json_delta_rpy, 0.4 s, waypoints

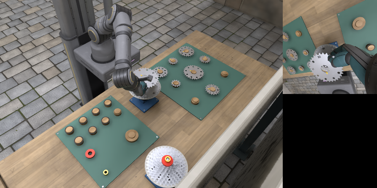R 464 -69 184, -33 90 -30, 19 -25 -95, 0, tips 17 53 95, 15 59 106, 3 59 105. Base. Camera 915 -550 892, -45 46 -77, 70 71 1

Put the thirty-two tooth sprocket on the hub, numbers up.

{"arm": {"position": {"x": -0.7, "y": -0.2, "z": -17.1}, "rotation": {"roll": 0.0, "pitch": 0.1, "yaw": 0.0}, "grip": 0.01, "thumb": {"thumb_x": 0.2, "thumb_y": 6.0, "thumb_z": -3.8}, "index": {"index_x": 0.7, "index_y": -11.8, "index_z": -3.1}, "middle": {"middle_x": 0.6, "middle_y": -5.8, "middle_z": -1.9}}, "base": {"forward": 0.2, "left": 0.1, "turn_left": 0.0}}
